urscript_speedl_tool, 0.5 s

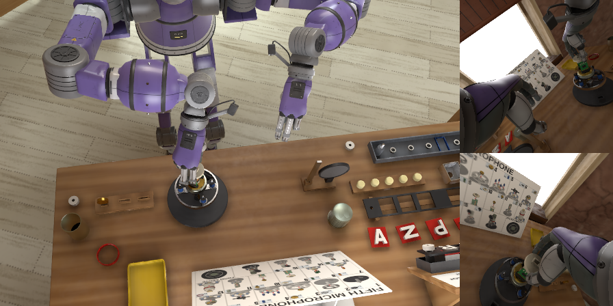R -65 940 443, 0 100 -1, -30 -1 -95, 42, tips 15 18 125, 24 74 125, 6 75 125, -10 43 56. L 162 904 549, -4 98 -21, 19 21 96, 46, tips 15 -16 124, 24 -77 125, 6 -77 125, -10 -40 66. Base. Camera 1147, 2 89 46, 100 -3 0

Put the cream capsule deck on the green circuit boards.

speedl(in_tool([0.000, 0.000, 0.000, 0.00, 0.00, 0.00]), a=5) # right
rq_move(126) # right
set_thumb([-0.003, -0.038, 0.004]) # right
set_index([0.002, 0.020, 0.003]) # right
set_middle([0.000, 0.022, 0.004]) # right
set_ring([0.000, 0.000, 0.000]) # right
speedl(in_tool([0.000, 0.000, 0.000, 0.00, 0.00, 0.00]), a=5) # left
rq_move(131) # left
set_thumb([0.000, 0.000, 0.000]) # left
set_index([0.000, 0.000, 0.000]) # left
set_middle([0.000, 0.000, 0.000]) # left
set_ring([0.000, 0.000, 0.000]) # left
set_base([0.000, 0.000, 0.000])
